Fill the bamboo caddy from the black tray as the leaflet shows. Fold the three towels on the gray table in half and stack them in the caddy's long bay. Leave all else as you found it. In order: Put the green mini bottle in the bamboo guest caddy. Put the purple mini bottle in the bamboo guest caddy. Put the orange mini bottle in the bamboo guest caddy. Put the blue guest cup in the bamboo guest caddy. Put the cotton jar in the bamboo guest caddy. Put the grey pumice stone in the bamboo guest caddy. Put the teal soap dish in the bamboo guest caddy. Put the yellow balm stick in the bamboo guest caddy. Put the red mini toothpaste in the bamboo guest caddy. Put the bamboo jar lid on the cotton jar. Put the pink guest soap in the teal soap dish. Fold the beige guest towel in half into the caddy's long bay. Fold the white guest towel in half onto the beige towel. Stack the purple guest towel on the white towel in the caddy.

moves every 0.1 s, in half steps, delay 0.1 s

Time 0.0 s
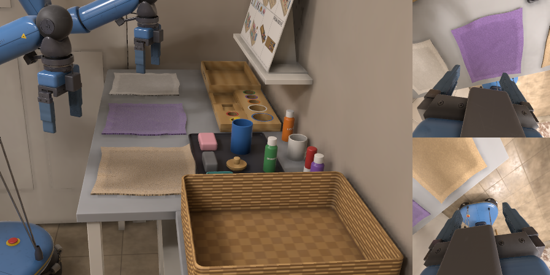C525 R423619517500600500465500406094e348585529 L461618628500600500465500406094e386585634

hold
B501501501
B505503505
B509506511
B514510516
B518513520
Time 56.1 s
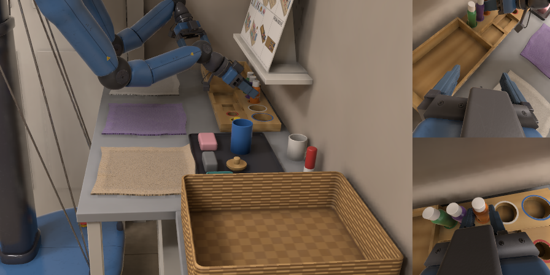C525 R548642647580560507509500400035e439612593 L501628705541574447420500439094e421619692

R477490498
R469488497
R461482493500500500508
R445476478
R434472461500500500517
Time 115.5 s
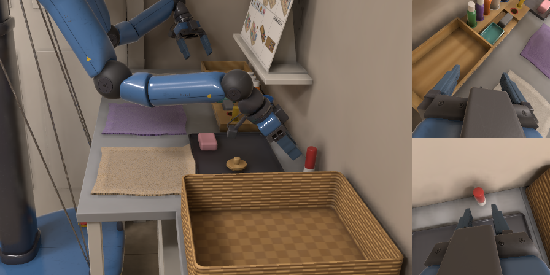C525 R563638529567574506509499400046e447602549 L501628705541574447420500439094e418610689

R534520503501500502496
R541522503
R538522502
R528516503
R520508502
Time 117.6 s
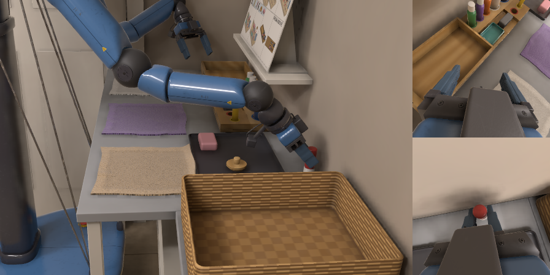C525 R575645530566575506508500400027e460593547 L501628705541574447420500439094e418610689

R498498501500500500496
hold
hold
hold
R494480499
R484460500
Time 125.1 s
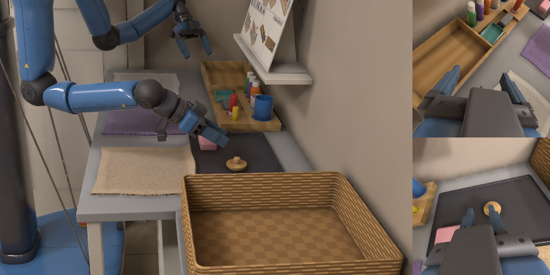C525 R521641542584554508509500400034e398615564 L501628705541574447420500439094e418610689

R518520480499500498500
R508512491
hold
hold
hold
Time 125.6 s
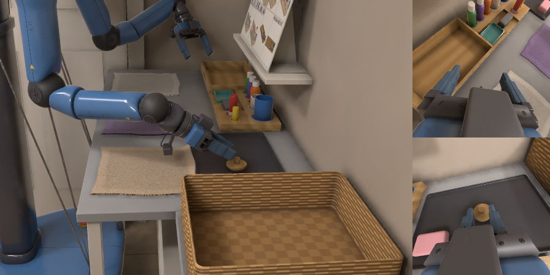C525 R524645538585553508509499400034e400615563 L501628705541574447420500439094e418610689

hold
hold
R508506501501500502497
R517514502501500502496
R521518503
R520516502
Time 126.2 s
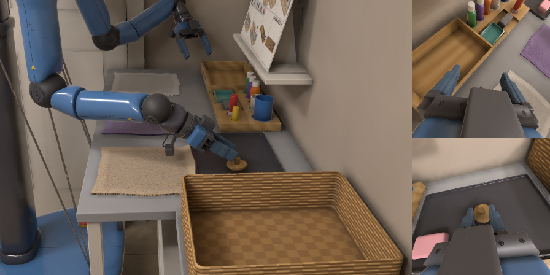C525 R527647538584553508509500400031e403615562 L501628705541574447420500439094e418610689

R517512502
R513508503
R506504501
R500502500
hold
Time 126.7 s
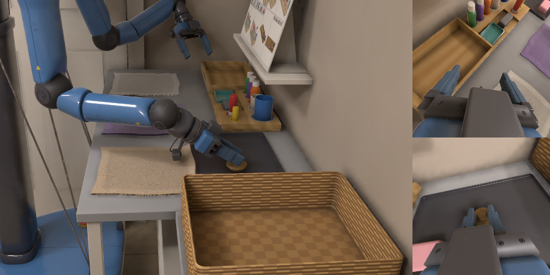C525 R530650539584553508509500400030e406615561 L501628705541574447420500439094e418610689

R500500500
hold
hold
R500500500502500499495
hold
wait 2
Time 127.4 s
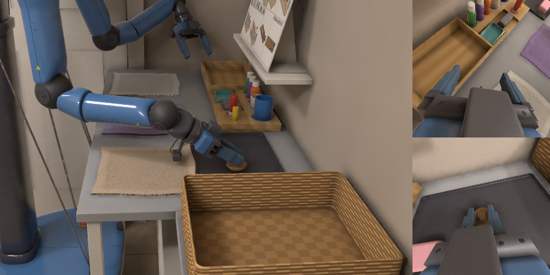C525 R530650539585553508509500400025e406615561 L501628705541574447420500439094e418610689

R500498500500500500495
hold
R500500500500500500495
hold
R500500500500500500495
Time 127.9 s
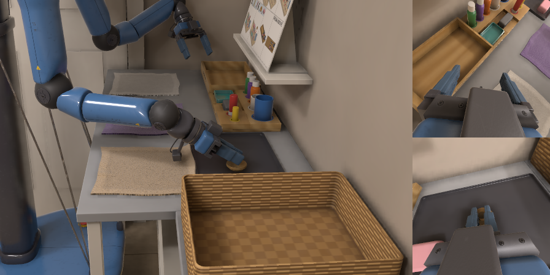C525 R530650539585553508509500400017e406615561 L501628705541574447420500439094e418610689

hold
R500500500500500500495
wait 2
R498480501
R498456504
R497438518
R494430536
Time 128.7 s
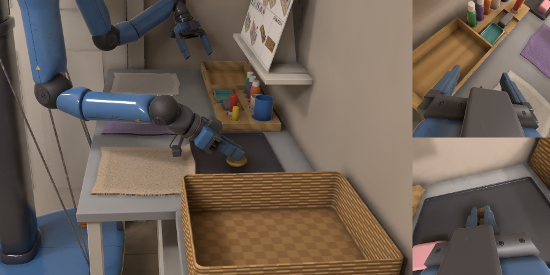C525 R530645539585553508509500400016e405615562 L501628705541574447420500439094e418610689

R490440560
R487456578500500500500
R484464588
R483466589
R484468588
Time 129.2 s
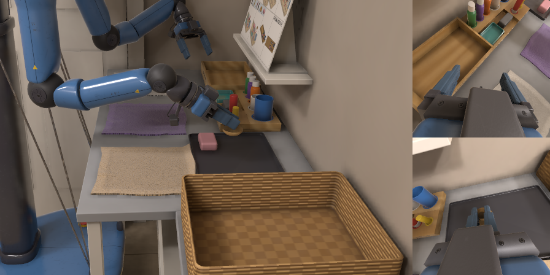C525 R527629559584553507509500400016e399615563 L501628705541574447420500439094e418610689

R487470588
R490476591
R491486593
R494490596
R495494595
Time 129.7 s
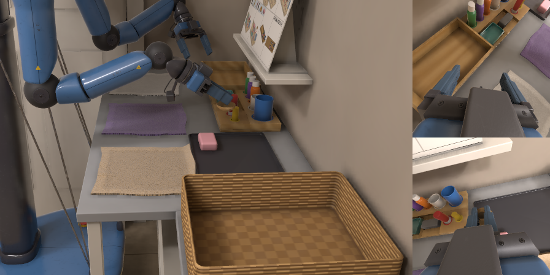C525 R523623584585553507509500400016e400615562 L501628705541574447420500439094e418610689

R495496595
R495496595
R498496595
R505500594
R520506590
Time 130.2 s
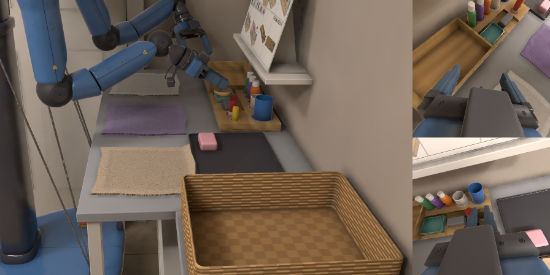C525 R522622611585553507509500400016e409615567 L501628705541574447420500439094e418610689

R534512586
R550520573500500503500
R561526558
R575530534
R581534511
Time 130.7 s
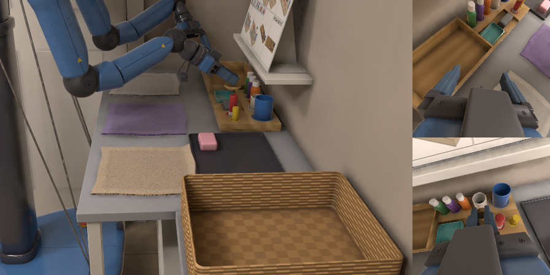C525 R535627631584554507508500400016e425610580 L501628705541574447420500439094e418610689

R574528501
R562518500
R547510500
R530506499
R514502499
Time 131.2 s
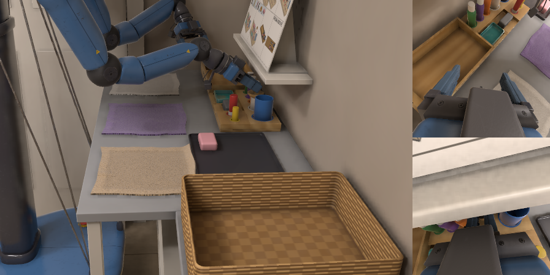C525 R553633632584554507509500400016e437605585 L501628705541574447420500439094e418610689

hold
hold
hold
hold
R500502500
R500504500
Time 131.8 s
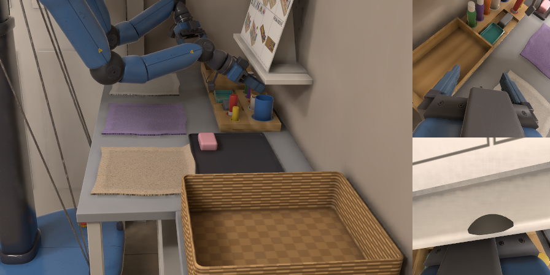C525 R554633632584554507509500400016e437605585 L501628705541574447420500439094e418610689

R500504500500500497500
R500504500
R498506501
R498506501
R500504500500498500500
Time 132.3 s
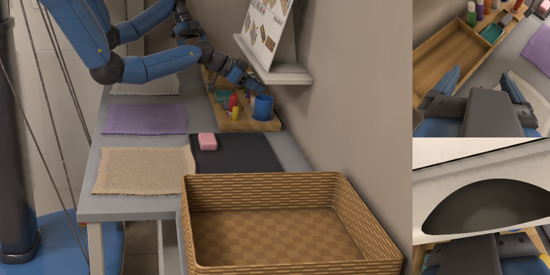C525 R554635633585553507509500400016e437605585 L501628705541574447420500439094e418610689

hold
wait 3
R499500498500500500514
hold
hold
hold
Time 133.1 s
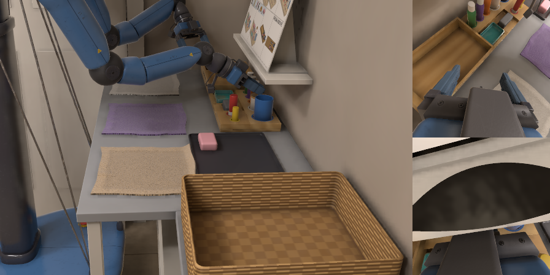C525 R554635632585553508510500400017e436606584 L501628705541574447420500439094e418610689

hold
hold
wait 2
R487492500
R473484499
R461480496
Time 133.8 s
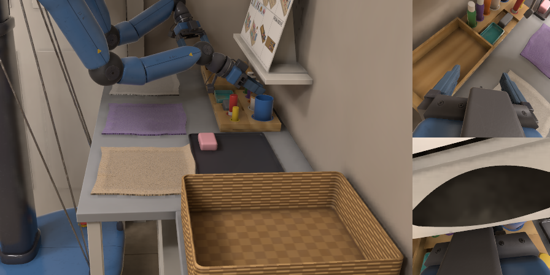C525 R552634632585553508510500400030e434607584 L501628705541574447420500439094e418610689

R452478495500500500504
R434472495498498501500
R421468492495494504508
R432478486491484508500
R448494481485476513503
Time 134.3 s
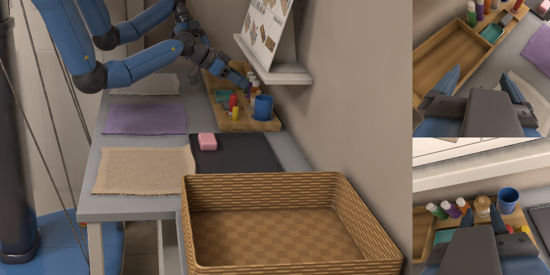C525 R535627631583555510514498401038e422612577 L501628705541574447420500439094e418610689

R461504478483474514500
R467506478483472514504
R468506480483472514500
R465506480483472514503
R464504478483472514500
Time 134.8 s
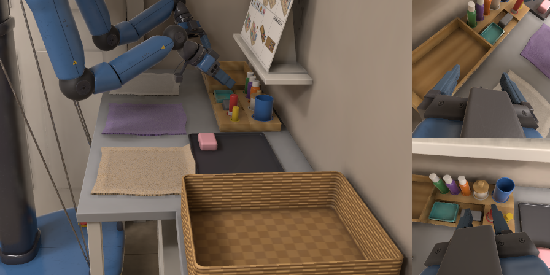C525 R524628625571567521540486409048e417613572 L501628705541574447420500439094e418610689

R464504478483472514503
R471508472483472514500
R478510464483472514500
R484514456483472514500
R489516452483472514504
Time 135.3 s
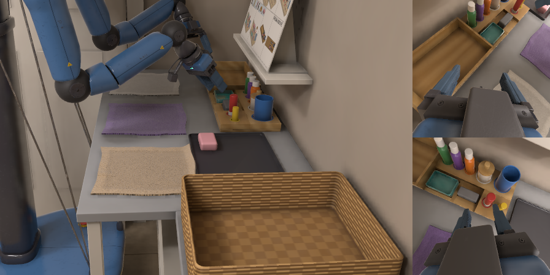C525 R516630616555580526565479427051e417614569 L501628705541574447420500439094e418610689

R491516451483472514500
R491516448483474514500
R491516448483474514500
R491514448483472514504
R491514448483472514500
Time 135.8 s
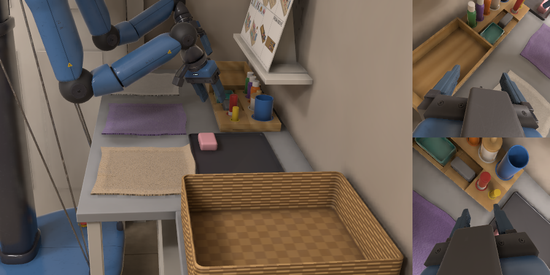C525 R513635602537590525584479450059e421613568 L501628705541574447420500439094e418610689

R491516448482472512500
R490516446482472512500
R490514446483474514504
R490514446483474514500
R491516445482472512500
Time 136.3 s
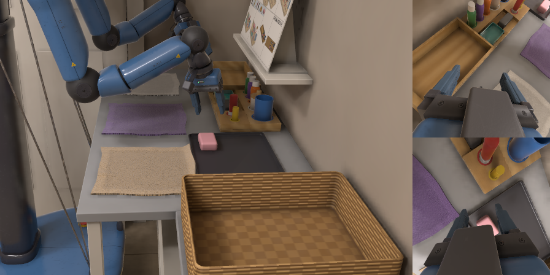C525 R510639588519597517596485477063e426612566 L501628705541574447420500439094e418610689

R495520447480472511500
R498526447481472508500
R499526454484476506500
R498520463487480503503
R498514473491484502500
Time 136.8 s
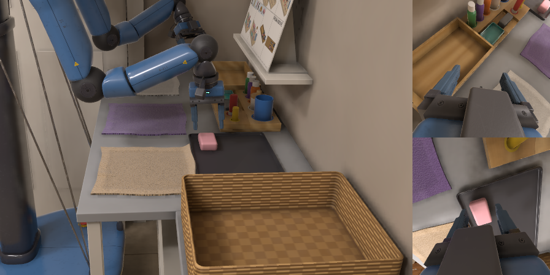C525 R509645574508600504600492504063e429611565 L501628705541574447420500439094e418610689

R499510483493490501500
R501504492496496501500
R500502497
hold
hold
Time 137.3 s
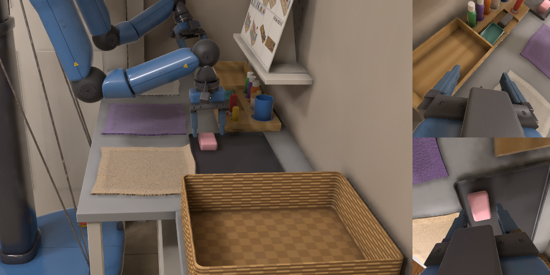C525 R509647570507600501599493511066e429611565 L501628705541574447420500439094e418610689

hold
R500506500500500503497
R499514498499500506496
R499516498
R499516498501500504500
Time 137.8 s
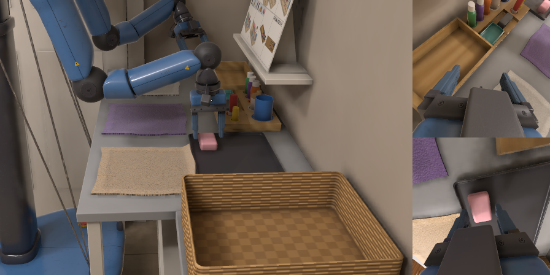C525 R509650570504600500599496511062e430611565 L501628705541574447420500439094e418610689

R497516500499500506500
R499514498499500506500
R499508498
R500502500500500500497
hold
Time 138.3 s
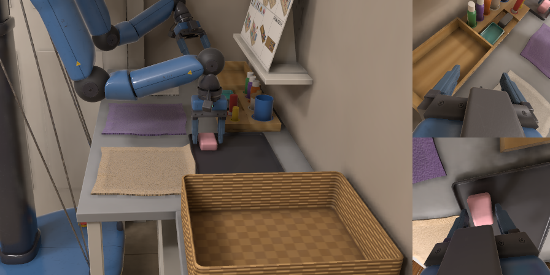C525 R509653570501600500599499511062e431611565 L501628705541574447420500439094e418610689

hold
hold
hold
R500500500500500500496
hold
R499500498500500500496
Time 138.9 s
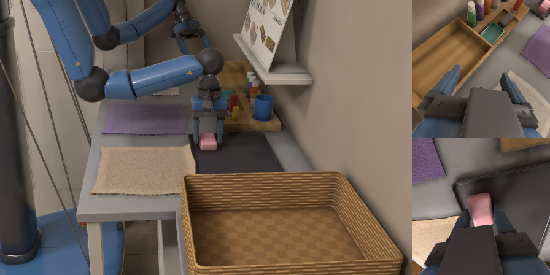C525 R509653570501600500599499511055e431611565 L501628705541574447420500439094e418610689

hold
R500500500500500500496
hold
R500498500500500500496
hold
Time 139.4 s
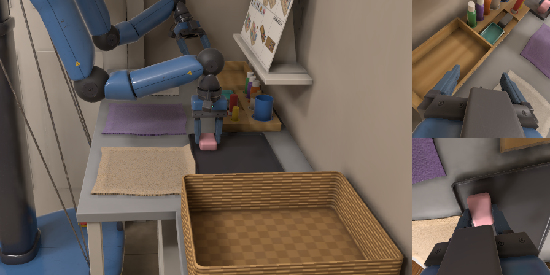C525 R509653570501600500599499511048e431611565 L501628705541574447420500439094e418610689

hold
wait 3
R501484502501500494500
R504470507501500486500
R503462532502502480500
R501460558502502480500
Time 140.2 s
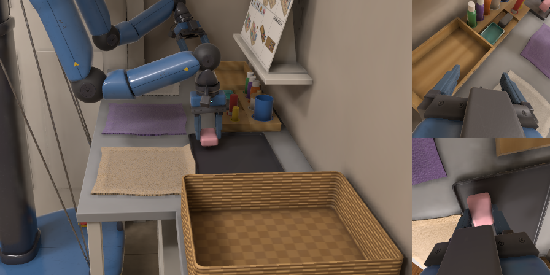C525 R510648573510600501599490511048e427612565 L501628705541574447420500439094e418610689

R499472584501500489500
R498488598501500494500
R497496601
R497496601502500499500
R497494601
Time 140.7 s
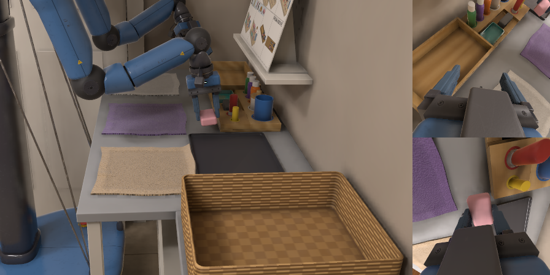C525 R509644599516599501598484510048e428611572 L501628705541574447420500439094e418610689

R499496599
R499496599500500503500
R502496600501500504500
R503496601501500504500
R505498600501498504500
